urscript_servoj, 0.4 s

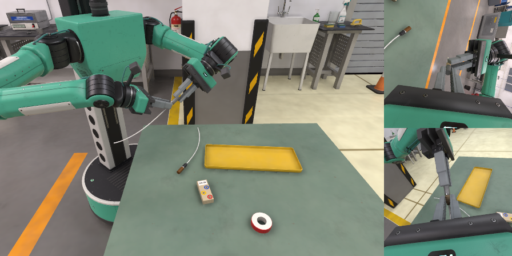R joints 80 62 -79 111 -60 35 -38, 600 -155 1015, 31 85 -43, 94 -35 -1, 10. L joints 74 12 -58 75 -71 79 -154, 616 -112 1031, -28 -76 -58, -39 -46 80, 12. Torso joints 557. Camera 1102 -624 1366, -54 64 -55, 77 64 -1
servoj([1.3928, 1.0839, -1.3768, 1.9453, -1.0410, 0.6187, -0.6648]) # right
rq_move(231) # right
servoj([1.2951, 0.2099, -1.0051, 1.3170, -1.2307, 1.3743, -2.6838]) # left
rq_move(227) # left
set_torso([0.557])

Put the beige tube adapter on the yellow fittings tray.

servoj([1.3948, 1.0845, -1.3778, 1.9457, -1.0442, 0.6173, -0.6592]) # right
rq_move(255) # right
servoj([1.2985, 0.2083, -1.0075, 1.3139, -1.2327, 1.3804, -2.7009]) # left
rq_move(235) # left
